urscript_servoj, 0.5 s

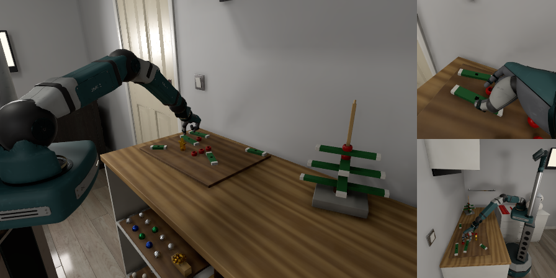R joints -57 68 61 7 41, 454 678 889, -20 42 -88, 90 43 0, 24, tips 15 19 124, 15 74 125, 7 43 74. Torso joints 678. Base. Camera 367 -598 1322, 13 93 -35, 99 -15 -4
servoj([-1.0018, 1.1800, 1.0585, 0.1182, 0.7237])
rq_move(191)
set_thumb([0.015, 0.019, 0.124])
set_index([0.015, 0.074, 0.125])
set_middle([0.007, 0.043, 0.074])
set_torso([0.678])
set_base([0.000, 0.000, 0.0000])

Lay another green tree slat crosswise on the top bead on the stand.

servoj([-1.0122, 1.2836, 0.9693, 0.0983, 0.7258])
rq_move(190)
set_index([0.015, 0.073, 0.125])
set_middle([0.007, 0.044, 0.073])
set_base([0.000, 0.000, 0.0001])
